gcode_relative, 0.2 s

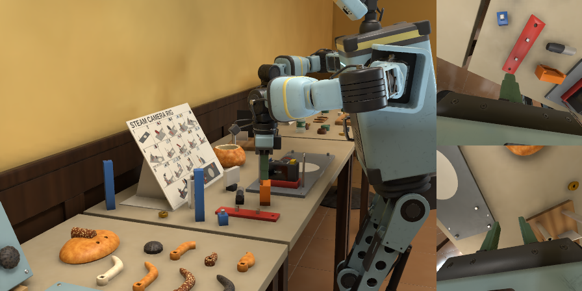R 381 -376 995, 1 0 -100, 94 -35 1, 40. L 359 362 981, 0 -1 -100, 2 -100 1, 0. Base. Camera 294 1717 1376, 14 -97 -22, -99 -14 -2

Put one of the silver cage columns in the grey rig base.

T1 G91 G1 X13.9 Y-10.4 Z2.4 A0.2 B0.1 C-14.3 S39.9
